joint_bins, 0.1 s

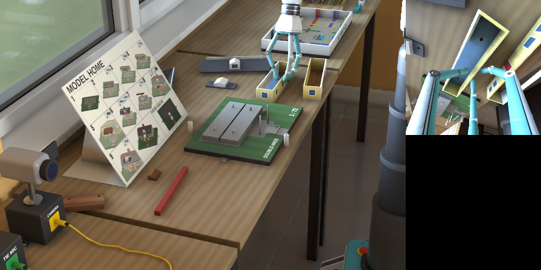R joints 15 70 -42 94 -95 61 18, 399 -335 839, 4 30 -95, -99 12 0, 25, tips 0 -19 200, 16 9 199, -16 10 199. Torso joints 499. Base. Camera 70 1658 1750, 26 -84 -48, -96 -27 -4

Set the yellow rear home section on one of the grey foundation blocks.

128 128 128 128 128 128 128 35 128 130 128 126 127 128 129 127 128 128 128 128 128
